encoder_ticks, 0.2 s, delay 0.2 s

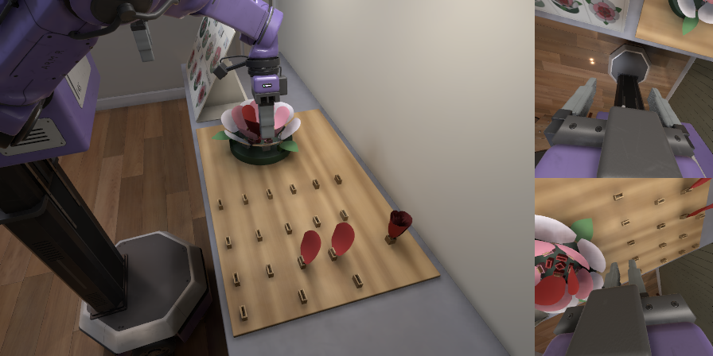R joints 132 23 41 100 -34 -89 88, 493 -190 157, -4 -28 -96, -16 -95 28, 19. L joints 160 40 58 139 -16 -84 99, 270 108 258, 0 0 -100, 0 -100 0, 94. Torso joints 761. Base. Camera 332 -716 557, 21 68 -71, 95 -30 -1
3554,2314,2510,3187,1657,1033,3051,19,3868,2506,2707,3633,1864,1092,3174,94,761,0,0,2048

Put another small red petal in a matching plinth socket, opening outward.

3576,2396,2358,3099,1754,1008,3215,19,3868,2506,2707,3633,1864,1091,3174,94,761,0,0,2048
